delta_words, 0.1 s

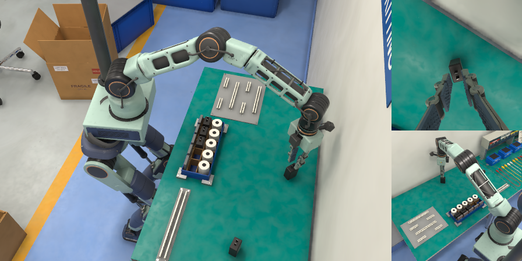R 345 1099 730, 0 100 0, 50 0 -86, 22. Base. Camera 2000, 0 79 62, 100 0 0

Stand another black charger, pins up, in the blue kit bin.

R left 1 down 16 tipaway 0
